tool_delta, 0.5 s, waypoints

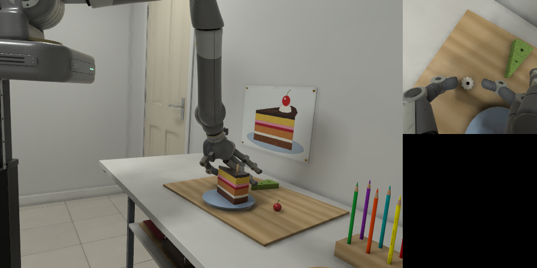R 107 313 1086, 27 86 43, 89 -5 -45, 47, tips 0 -36 158, 30 124 157, 0 34 161, -30 125 157. Base. Camera 365, 1 15 99, 100 -6 0

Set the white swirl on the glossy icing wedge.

R497500503500500500500t500499500i500500501m500500500r500500500 B500500500
